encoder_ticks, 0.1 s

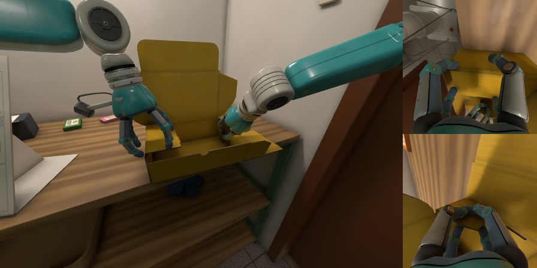R joints 68 57 -87 109 -148 53 118, 539 -218 891, 64 11 -76, -70 50 -51, 3, tips 0 -7 121, 5 0 122, 0 10 123, -7 0 122. L joints 78 26 -71 83 90 -80 -60, 450 13 939, -10 -19 -98, 63 75 -21, 84, tips 0 51 125, 37 0 123, 0 -47 125, -77 0 119. Torso joints 480. Base. Head -16 28. Camera 162 -25 1102, 85 -24 -46, -27 -96 0
2818,2700,1056,3291,368,2656,3392,3,0,-7,121,5,0,122,0,10,123,-7,0,122,2932,2346,1240,2988,3070,1136,1362,84,0,51,125,37,0,123,0,-47,125,-77,0,119,480,0,0,2048,1868,2364

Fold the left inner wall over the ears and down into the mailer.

2811,2691,1047,3275,374,2649,3385,0,0,13,107,-23,-5,97,0,-21,98,23,0,98,2940,2333,1235,2969,3063,1133,1359,36,0,34,124,16,0,117,0,-16,117,-43,0,126,479,0,0,2048,1868,2364
